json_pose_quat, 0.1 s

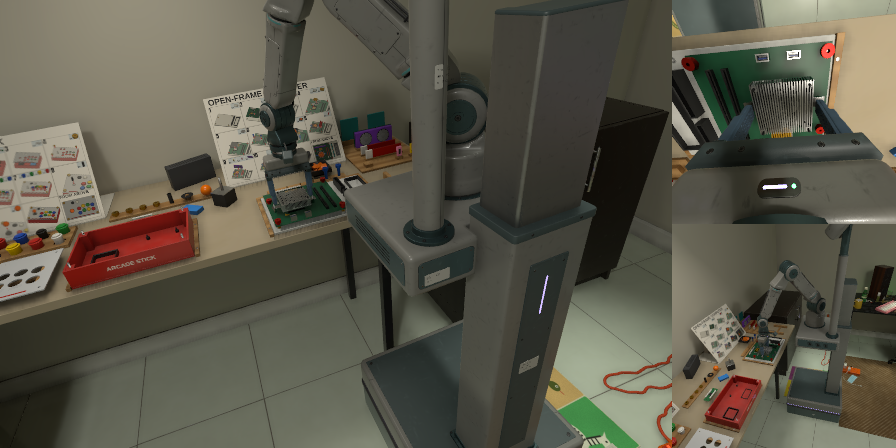R 373 315 61, 0 0 -100, 3 100 0, 89. Base. Camera -582 492 544, 81 -25 -52, -35 -93 -11
{"arm": {"position": [0.373, 0.315, 0.061], "rotation": [0.001, 0.013, 1.000, 0.001], "gripper": 0.089}, "base": [0.000, 0.000, 0.000]}

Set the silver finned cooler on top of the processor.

{"arm": {"position": [0.373, 0.314, 0.078], "rotation": [0.000, 0.009, 1.000, 0.004]}}
